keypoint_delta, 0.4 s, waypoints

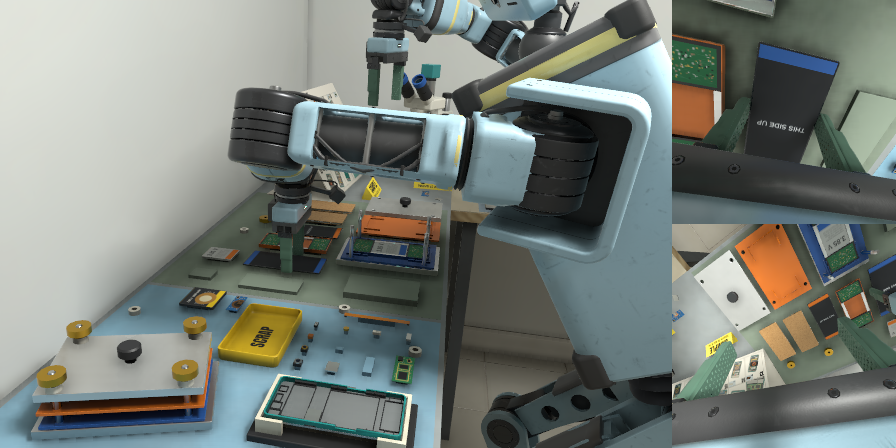R 111 155 1214, 0 100 0, -48 0 -88, 110. L -70 443 998, 0 100 0, -21 0 -98, 70. Base. Camera 1221, 1 35 94, 100 -3 0

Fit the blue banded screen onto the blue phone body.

L501441500501499506499499496
